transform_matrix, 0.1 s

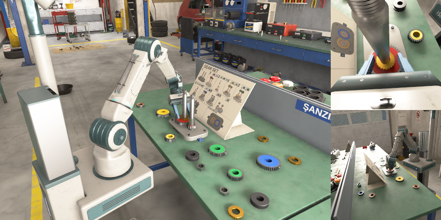R 517 66 65, -23 -66 -71, -94 33 0, 59. Base. Camera -276 -767 644, 57 70 -43, 77 -63 -2
matrix: -0.236 -0.944 -0.232 0.517 -0.672 0.331 -0.662 0.066 0.702 0.000 -0.713 0.065; gripper: 0.059
base: 0.000 0.000 0.000

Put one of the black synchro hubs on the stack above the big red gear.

matrix: -0.236 -0.944 -0.232 0.517 -0.672 0.331 -0.662 0.066 0.702 -0.001 -0.713 0.070
